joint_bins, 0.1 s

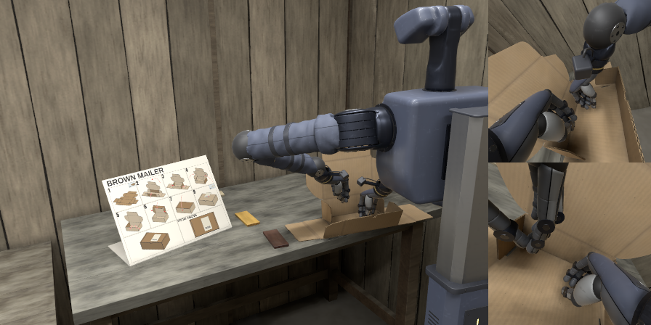R joints 9 15 -42 107 -7 -73 55, 465 -45 818, 3 17 -99, 100 -9 1, 6, tips 15 36 124, 21 59 126, 4 56 124, -12 58 121, -28 61 109. L joints 73 47 -108 112 41 -19 36, 455 51 902, 6 -23 -97, -53 82 -23, 0, tips 14 -45 122, 22 -54 126, 4 -56 125, -13 -61 123, -29 -62 111. Torso joints 768. Base. Camera -893 744 1522, 93 -22 -30, -24 -97 -4

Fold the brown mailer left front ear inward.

128 128 128 128 128 128 128 32 128 128 128 128 128 128 128 128 128 128 128 128 128 128 128 114 137 141 132 119 127 140 140 128 128 128 129 128 127 129 128 127 128 123 128 128 128 128 128 128 128 128
